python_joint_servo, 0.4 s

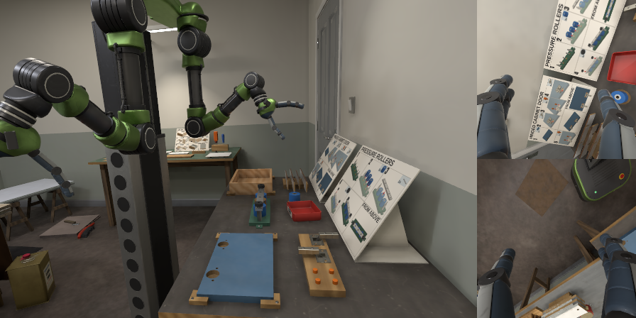R joints 78 -5 128 -23 -89 -150, 115 -591 291, 0 0 -100, 43 90 0, 126, tips 0 -75 146, 12 74 147, -12 74 147. L joints 1 -8 137 11 -108 16, 512 204 375, 86 1 -51, -49 -28 -83, 126, tips 0 75 145, 12 -74 147, -12 -74 147. Torso joints 816. Base. Camera 681 -895 443, -34 92 -20, 94 34 -5
right.servo_j([1.363, -0.090, 2.236, -0.400, -1.559, -2.613])
right.gripper.move(0.126)
right.move_thumb(0.000, -0.075, 0.146)
right.move_index(0.012, 0.074, 0.147)
right.move_middle(-0.012, 0.074, 0.147)
left.servo_j([0.009, -0.147, 2.397, 0.183, -1.886, 0.272])
left.gripper.move(0.126)
left.move_thumb(0.000, 0.075, 0.145)
left.move_index(0.012, -0.074, 0.147)
left.move_middle(-0.012, -0.074, 0.147)
torso.move(0.816)
base.move(0.000, 0.000, 0.000)

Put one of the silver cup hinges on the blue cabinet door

left.servo_j([0.009, -0.147, 2.399, 0.184, -1.887, 0.271])
base.move(-0.022, 0.020, 0.198)
